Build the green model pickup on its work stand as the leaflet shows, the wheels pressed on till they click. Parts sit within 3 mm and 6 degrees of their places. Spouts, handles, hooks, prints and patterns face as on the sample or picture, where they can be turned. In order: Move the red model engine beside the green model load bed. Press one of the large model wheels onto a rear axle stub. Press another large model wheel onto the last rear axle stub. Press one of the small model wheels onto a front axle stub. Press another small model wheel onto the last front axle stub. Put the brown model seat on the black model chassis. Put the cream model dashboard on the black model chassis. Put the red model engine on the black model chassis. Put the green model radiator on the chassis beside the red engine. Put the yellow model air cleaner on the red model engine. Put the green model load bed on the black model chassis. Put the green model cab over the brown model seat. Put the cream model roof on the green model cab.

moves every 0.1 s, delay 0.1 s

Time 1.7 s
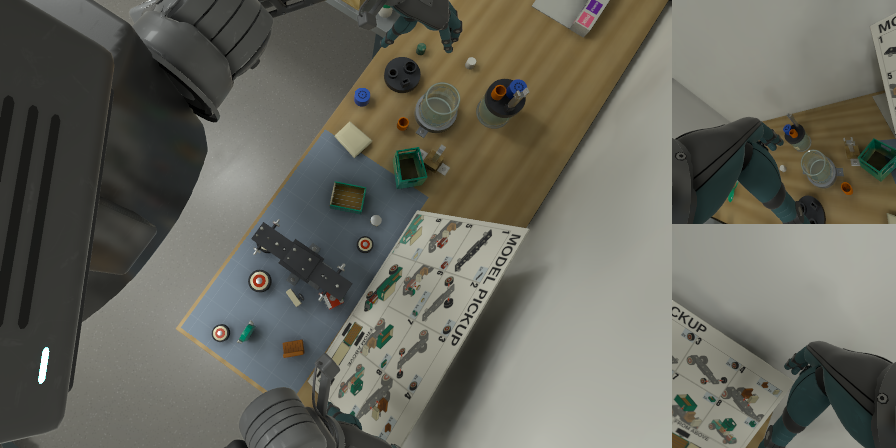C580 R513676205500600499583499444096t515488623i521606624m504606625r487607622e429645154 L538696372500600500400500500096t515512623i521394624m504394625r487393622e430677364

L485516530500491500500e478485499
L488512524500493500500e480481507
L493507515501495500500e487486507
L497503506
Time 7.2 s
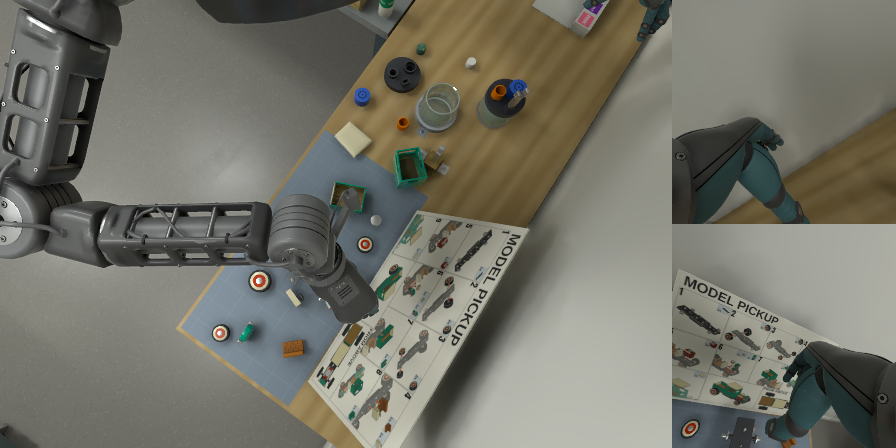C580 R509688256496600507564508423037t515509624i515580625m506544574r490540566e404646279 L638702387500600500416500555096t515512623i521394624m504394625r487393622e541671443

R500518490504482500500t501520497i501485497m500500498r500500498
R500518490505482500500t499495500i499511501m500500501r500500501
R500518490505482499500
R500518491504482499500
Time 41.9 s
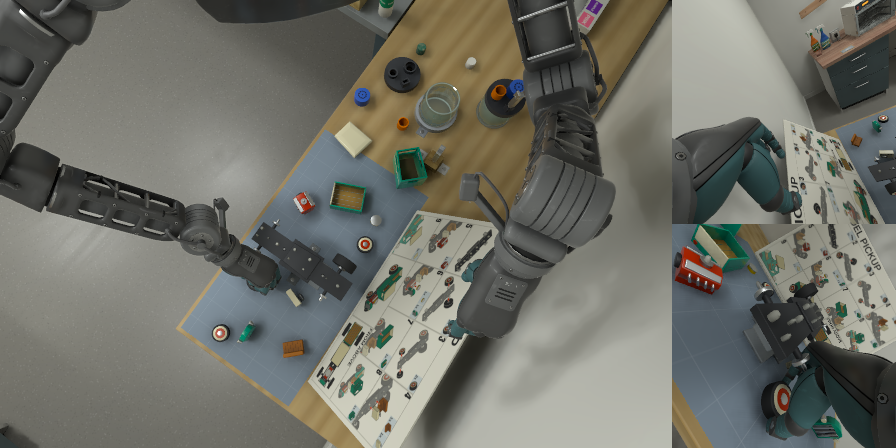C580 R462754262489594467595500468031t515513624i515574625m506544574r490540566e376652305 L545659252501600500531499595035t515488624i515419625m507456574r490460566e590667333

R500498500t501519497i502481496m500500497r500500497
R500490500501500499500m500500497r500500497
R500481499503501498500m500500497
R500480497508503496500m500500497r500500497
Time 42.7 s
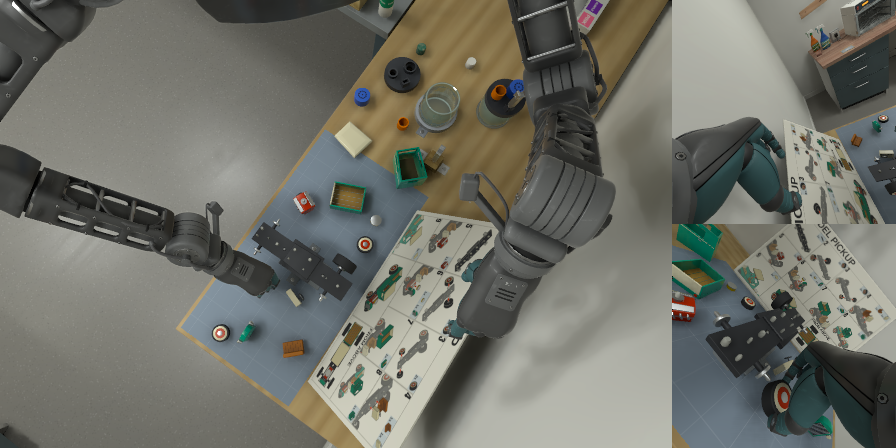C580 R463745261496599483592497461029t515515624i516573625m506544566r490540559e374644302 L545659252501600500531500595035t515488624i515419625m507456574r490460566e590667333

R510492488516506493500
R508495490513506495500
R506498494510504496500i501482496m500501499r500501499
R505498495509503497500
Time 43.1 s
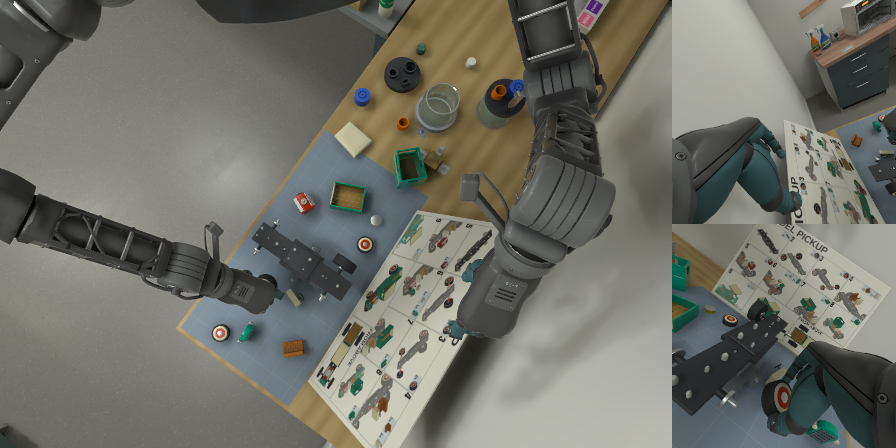C580 R467742257505600505588498453029t515515624i516573625m506544563r490541557e379637292 L545659252501600500531500595035t515488624i515419625m507456574r490460566e590667333

R504497494508503498500
R503498493507504498500
R504499493507504498500e506500495
R505499495508503498500e499510503
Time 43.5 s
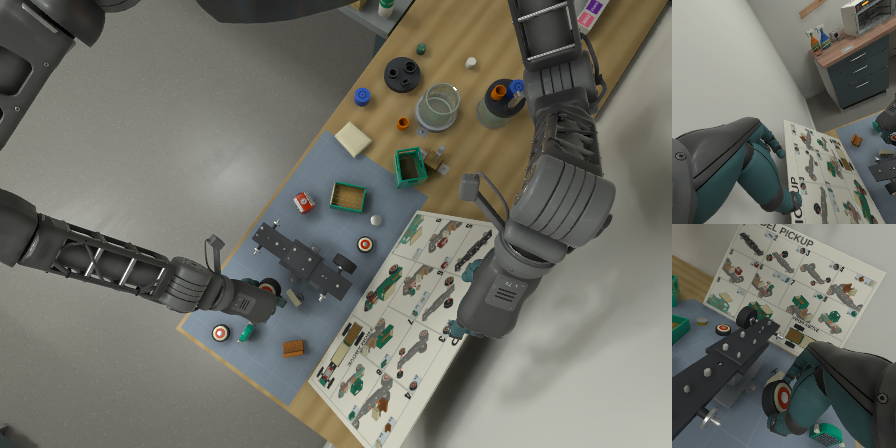C580 R469741255510598517586500448029t515515624i515573625m506545563r490542556e386630284 L545659252501600500531500595035t515488624i515419625m507456574r490460566e590667333

R506498495509503497500e497514506
R505498494509503497500e498514506
R507498492512504497500
R510497489515506496500
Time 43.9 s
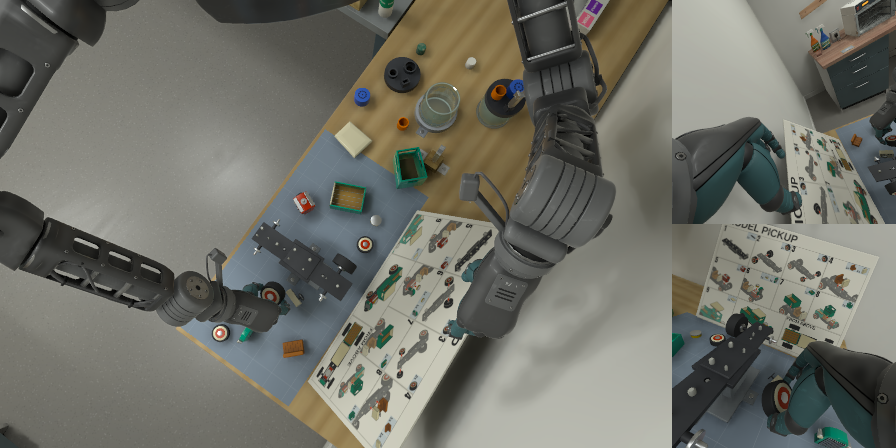C580 R471740253515594529583504445029t515515624i515573625m506545563r490542556e386637286 L545659252501600500531499595035t515488624i515419625m507456574r490460566e590667333

R512497487517507496500
R511497487518506496500
R511498487518506496500
R512498488518506497500
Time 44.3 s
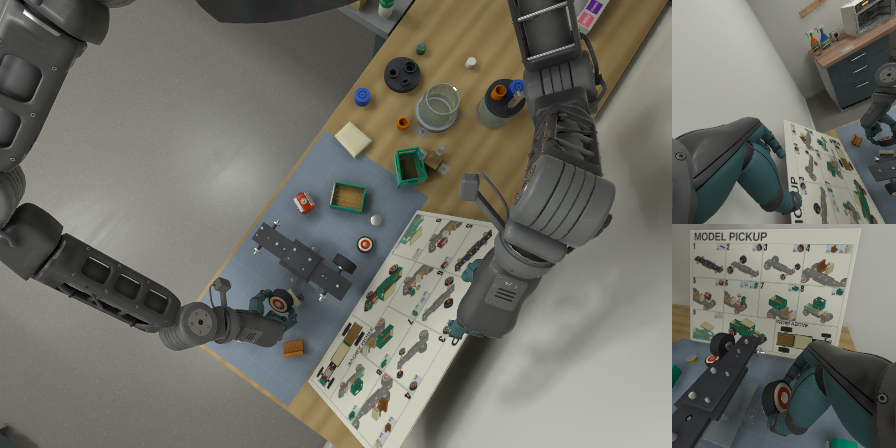C580 R476738249524583551579514440029t515515624i515573625m506545563r490542556e392643284 L545659252501600500531499595035t515488624i515419625m507456574r490460566e590667333

R512499489518505497500
R512498488517505498500
R512499489518505498500e527518495
R513499489518504498500e530523498
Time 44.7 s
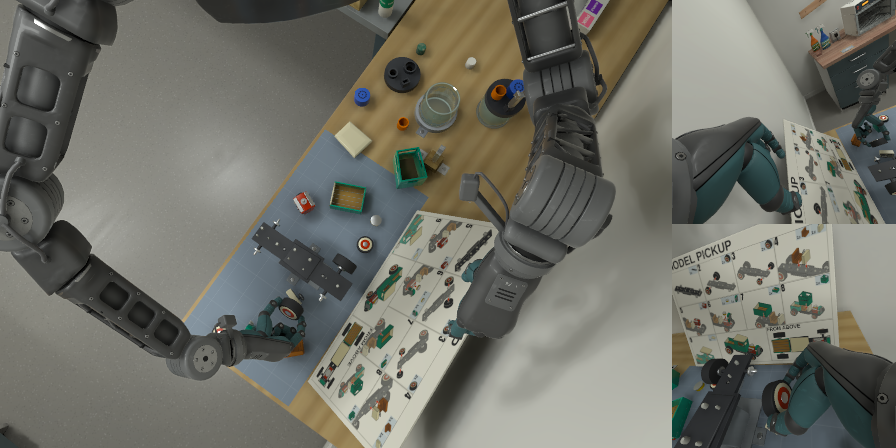C580 R481737245531568566575525439029t515515624i515573625m506545563r490542556e400648282 L545659252501600500531499595035t515488624i515419625m507456574r490460566e590667333

R514500493519504499500e532523499
R514500495518503499500e535520499
R513500500517503499500e532518500
R511501505516502499500e528516503
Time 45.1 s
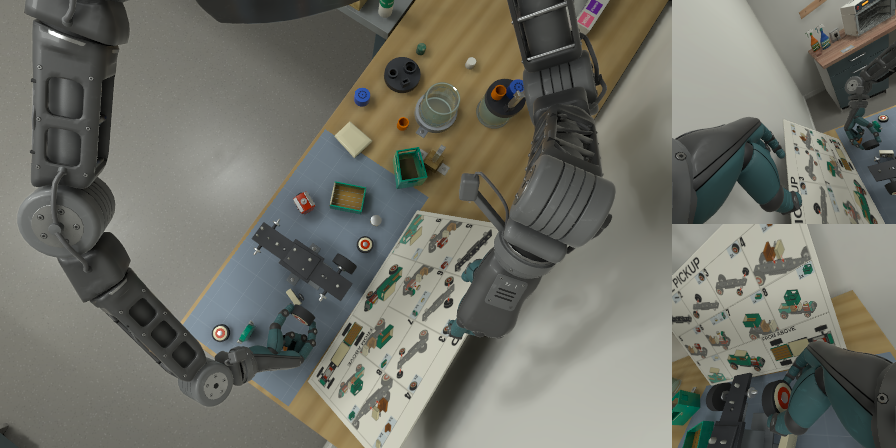C580 R487736242536547581573539444029t515515624i515573625m506545563r490542556e413657281 L545659252501600500531499595035t515488624i515419625m507456574r490460566e590667333

R508502508512502500500e519512503
R507501507508501500500e511508503
R503501504504500500500
hold
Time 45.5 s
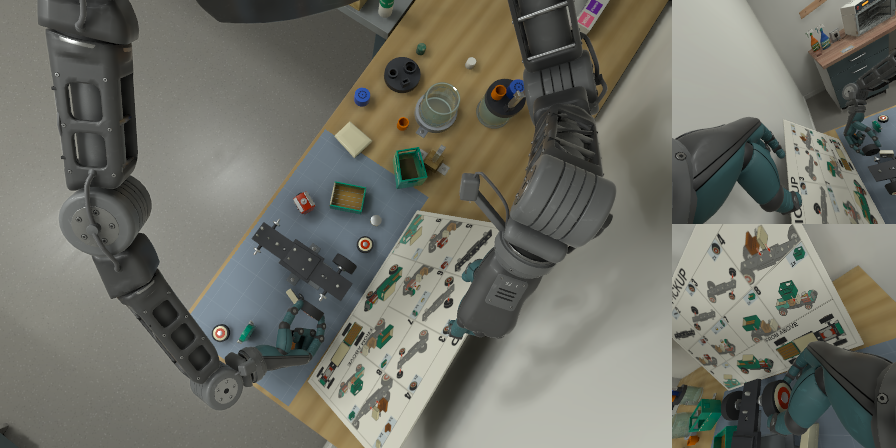C580 R491736245539530587572549451029t515515624i515573625m506545563r490542556e422663283 L545659252501600500531499595035t515488624i515419625m507456574r490460566e590667333

hold
Rt501519497r500501500
R501500500
R503500502501501499500
R505500505503501498500
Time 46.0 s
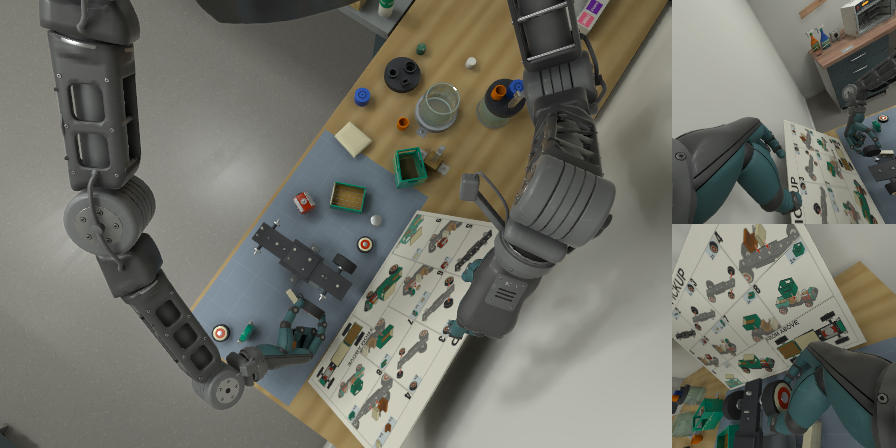C580 R491736245539530587572549451029t515515624i515573625m506545563r490543556e423663283 L545659252501600500531499595035t515488624i515419625m507456574r490460566e590667333

R504501505
R503501504
R502500503
R502500503
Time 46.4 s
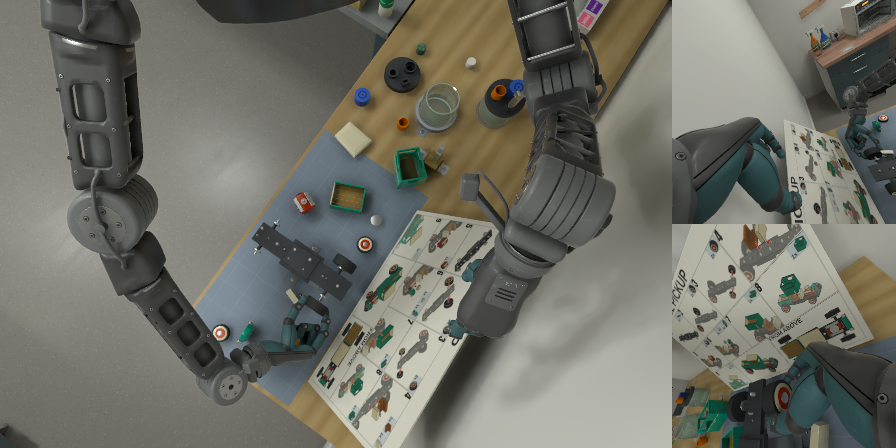C580 R493736247540527588573549452029t515515624i515573625m506545563r490543556e422664284 L545659252501600500531499595035t515488624i515419625m507456574r490460566e590667333

R503500503
R503500504
R502499504
R502500504
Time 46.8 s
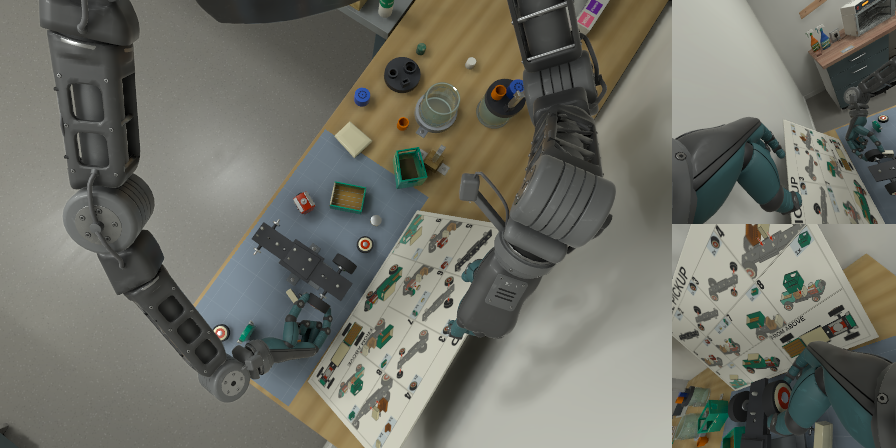C580 R494736248540527588573549452029t515515624i515573625m506545563r490543556e421664284 L545659252501600500531499595035t515488624i515419625m507456574r490460566e590667333

hold
R501500501
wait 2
R502500504t502530493i504471491m500500501
R503501507t504542486i507460483
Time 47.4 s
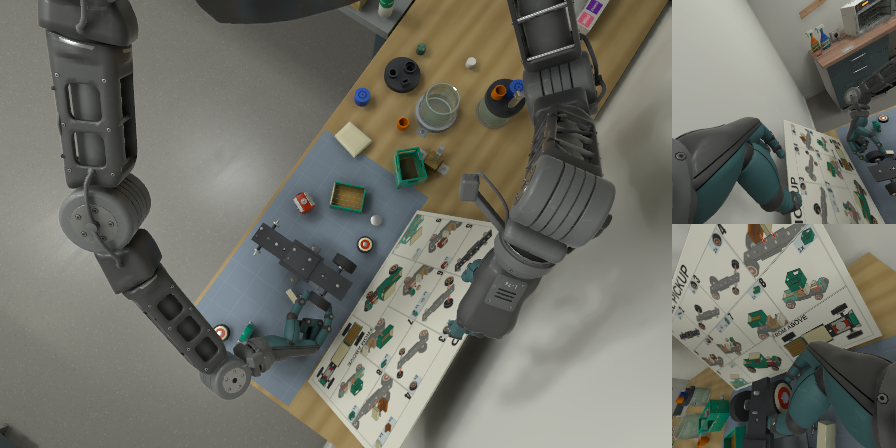C580 R494736249540527588573549452029t514515624i515573625m506545563r490543556e420664284 L545659252501600500531500595035t515488624i515419625m507456574r490460566e590667333

R504501508t504543486
R505502509t505544485i508458482
R505503510m500500499
R506503511
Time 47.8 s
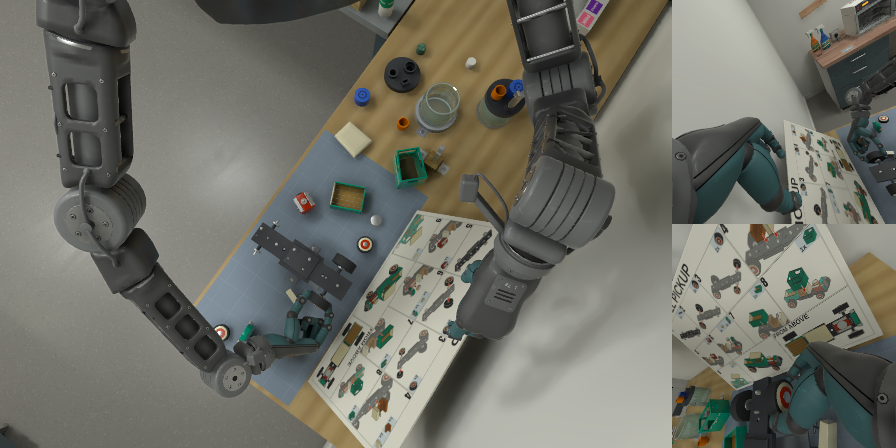C580 R495735250540527587573549451027t512517624i514573625m506545564r490543556e419664284 L545659251501600500531500595035t515488624i515419625m507456574r490460566e590667333

R506503511t506541486i507460484
Rt506539487i507462485
Rt506537489i506464487
Rt506536489
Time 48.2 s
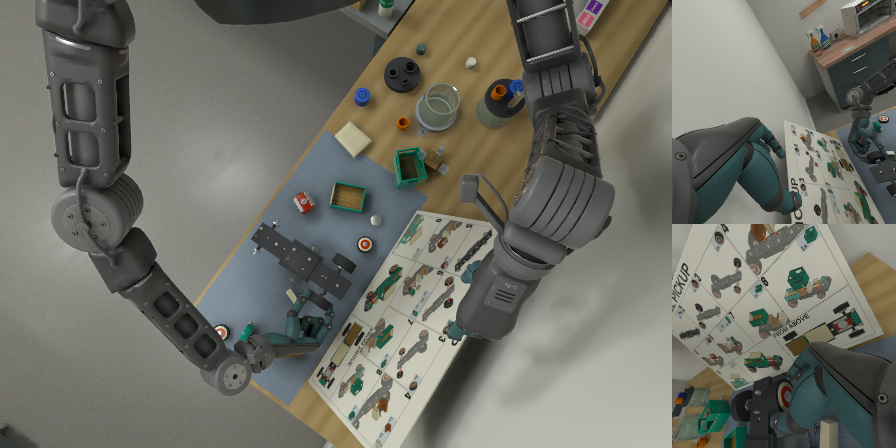C580 R495736250540528587572549451027t512517624i515573625m506545563r490543556e418664285 L545659251501600500531500595035t515488624i515419625m507456574r490460566e590667333

Rt506535490i505466488
R504502508500500500500
R503500505499500500500
R502500504
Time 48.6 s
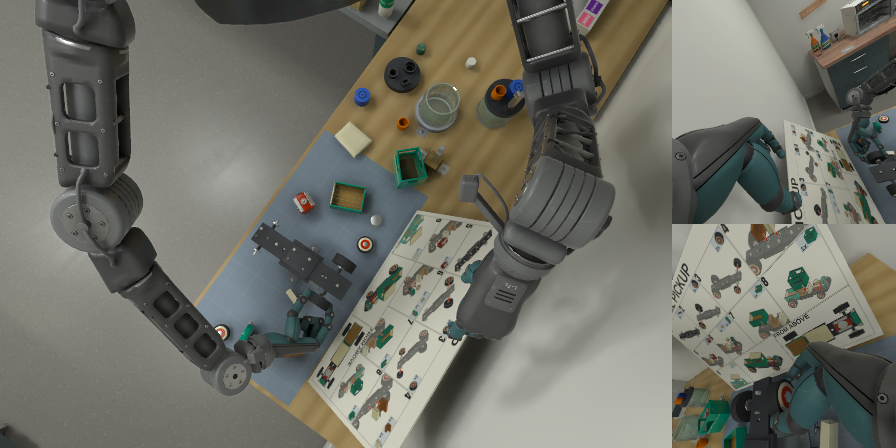C580 R495735250541528587572549450027t512517624i514573625m506545563r490543556e417663285 L545659251501600500531500595035t515488624i515419625m507456574r490460566e590667333

R501500502t506534490i506467489
Rt506533491
hold
Rt506537488i501462485
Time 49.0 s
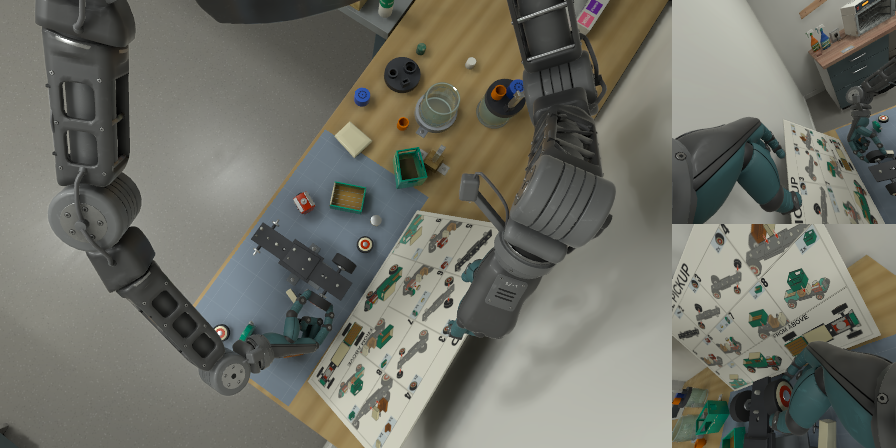C580 R494735250541529587572549450027t513517624i519573625m506545563r490543556e417663285 L545659252501600500531500595035t515488624i515419625m507456574r490460566e590667333

Rt508541486i501459482
Rt507532491i500465487
R501500501500500500500t503511499i500488498
R499500499t499499500i505501501
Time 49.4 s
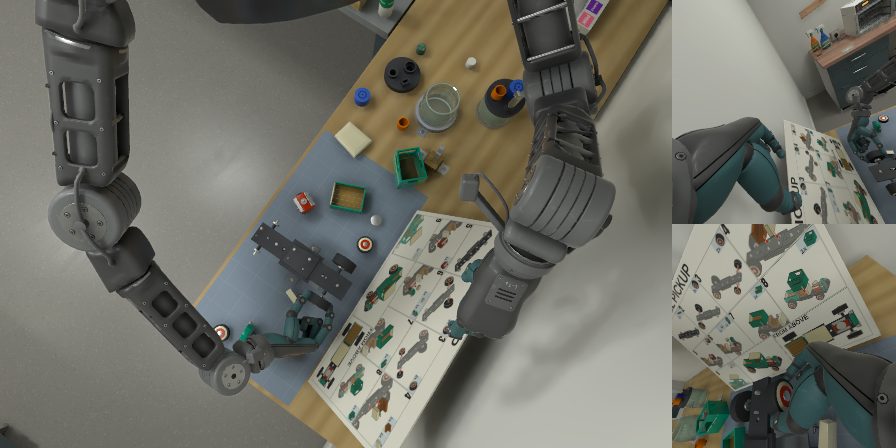C580 R495735250541529587572548450027t513517624i515573625m506545563r490543556e417663285 L545659252501600500531500595035t515488624i515419625m507456574r490460566e590667333

R498500498t498497500i506503501
R497500496t499496499i503504500
R494500491t501492500i500510500m500499505r500498504
R490500486t502494500i498510499m500499506r500499505
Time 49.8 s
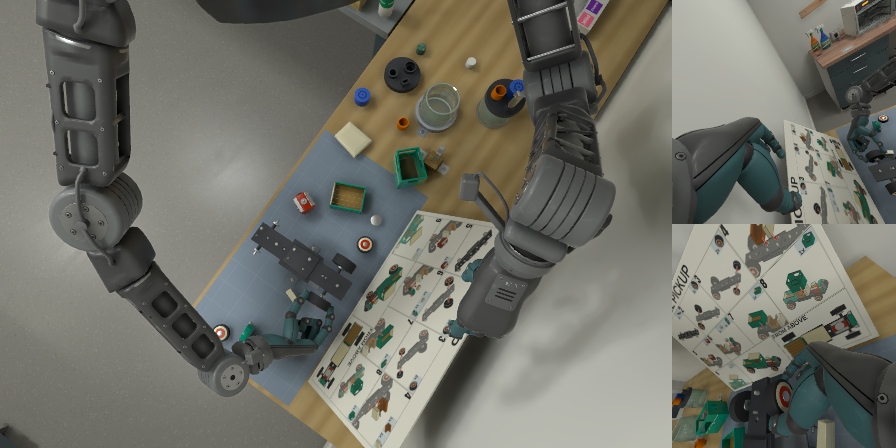C580 R494735249541529587572548450032t512514624i520577626m506545563r490543556e417663284 L545659252501600500531499595035t515488624i515419625m507456574r490460566e590667333

R492500489t502498501i497505500m500501507r500499505
Ri497500499m500500506r500499506
Rm500500505
Ri498499500m500499504r500499504
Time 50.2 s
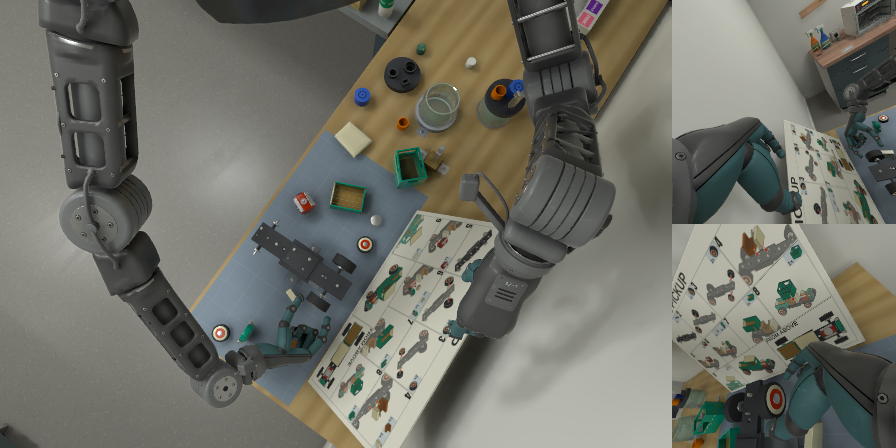C580 R491735245541529587572548450041t514509625i517585626m506545570r490541562e421663284 L545659252501600500531499595035t515488624i515419625m507456574r490460566e590667333

Rt501505499i499494500
Rt500510499i499487500
Rt500510500
Rt500510500i500488500
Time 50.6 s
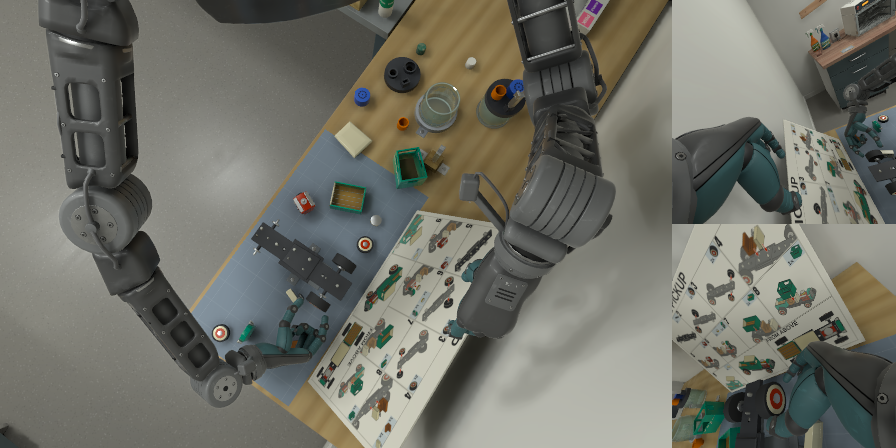C580 R491735245541529587572548450032t515514624i515578625m506544574r490540566e421663284 L545659252501600500531499595035t515488624i515419625m507456574r490460566e590667333

Rt500509500i500490500
Rt500509500i500496500
Rt500508500i500496500
Rt501508498i502490497m500500499r500500499
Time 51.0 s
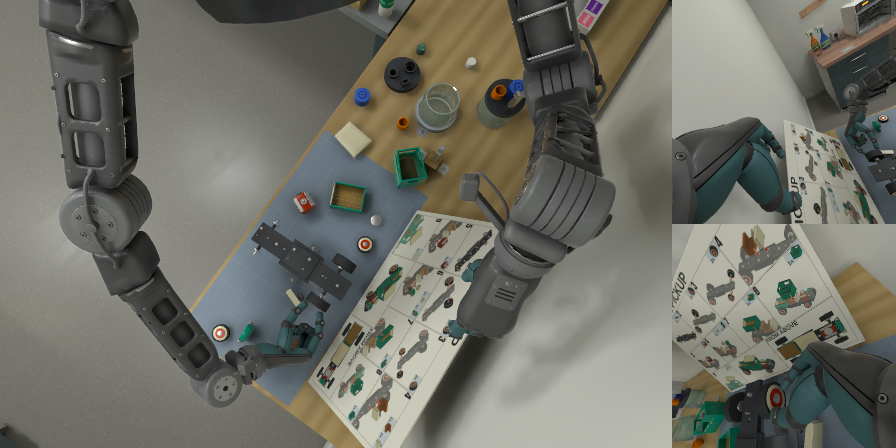C580 R491735245541529587572549450014t515525624i515566625m506544574r490540566e421663284 L545659252501600500531499595035t515488624i515419625m507456574r490460566e590667333

Rt500503500i500497500m500500501r500500501
Rt501511497i502489497m500500499r500500499
Rt500499501i499504502m500500501r500500501
Rt501508498i501492498m500500499r500500499
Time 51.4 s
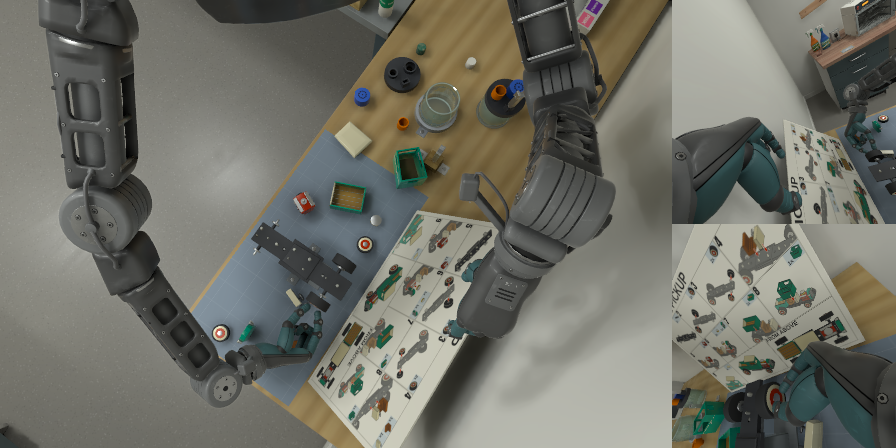C580 R491735245541529587572549450004t515533623i516560624m506544574r490540566e421663284 L545659252501600500531499595035t515488624i515419625m507456574r490460566e590667333

Rt499494502i498506502m500500501r500500501
R501500502i499504501
R502500504
R502501505
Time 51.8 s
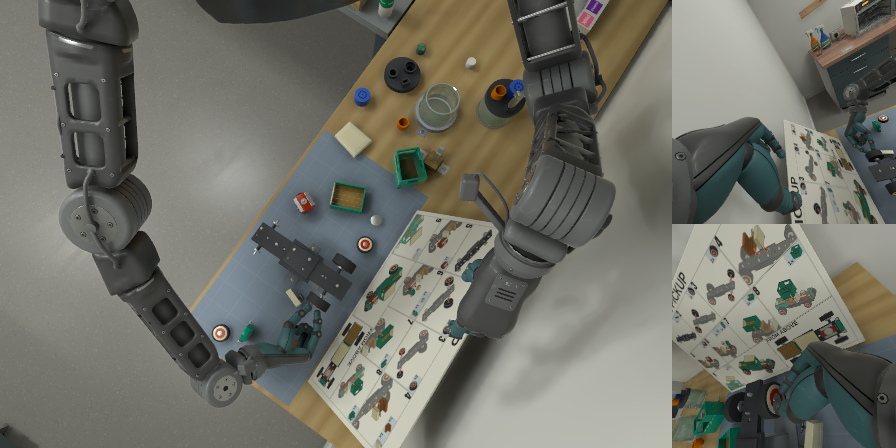C580 R491735245541529587572548450004t515533624i516560625m507544574r490540566e420663284 L545659252501600500531499595035t515488624i515419625m507456574r490460566e590667333

R503501506
R505502509i500502500
R506502511
R507503513t501497500
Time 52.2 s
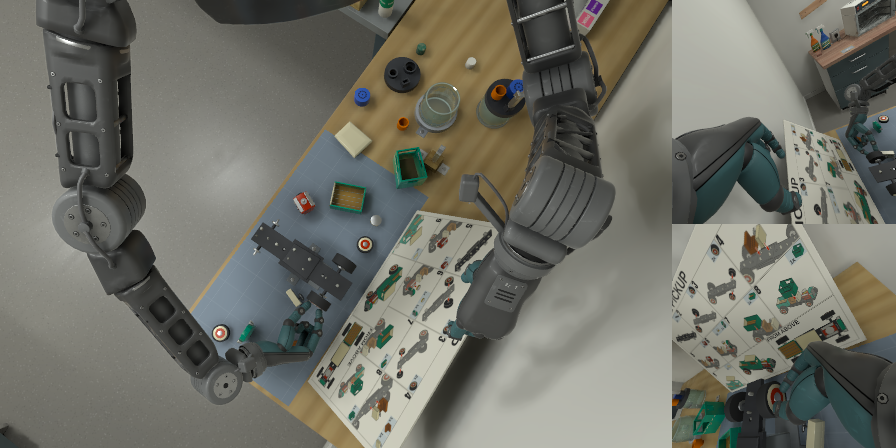C580 R491735246541530586571548449006t514532624i515563625m507544575r490540566e418663284 L545659251501600500531500595035t515488624i515419625m507456574r490460566e590667333

R509504515
R510504517 L501501502
R510505518t502496501e495499501
Rt501500501i500498500m500500499e498499500
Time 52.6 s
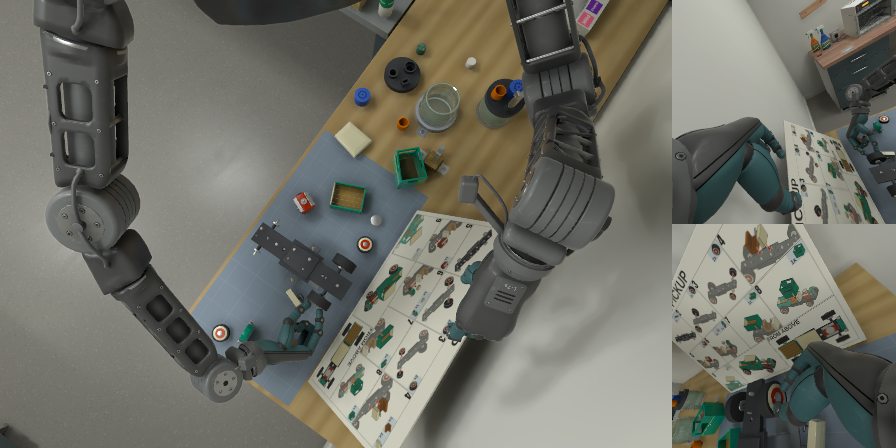C580 R491735247542530586571548448007t514532623i515563625m507544575r490540566e416663285 L545659251501600500531500595035t515488624i515419625m507456574r490460566e590667333

Rt502506499i501492498m500500497r500500498
Rt502512497i502487496r500500497
Ri502486496m500500497
R509505517t503509497i502487496m500500498r500500498
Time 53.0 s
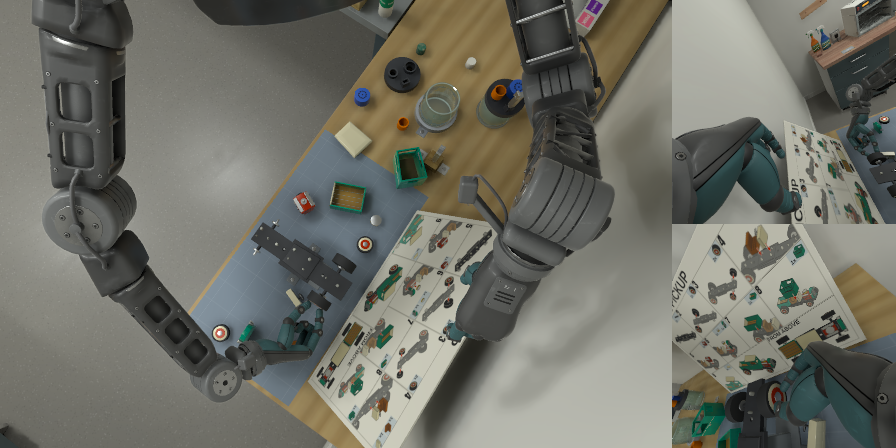C580 R492735247542530585570548448004t514534623i515563625m507544572r490540565e416662284 L545659251501600500531500595035t515488624i515419625m507456574r490460566e590667333

R503501510501498500500t501496501i501496499
R498498502501499500500t500481504i500509501m500500502r500500502
R497498499t499473504i499518501m500499503r500500503
R497499495t499474502i499520501
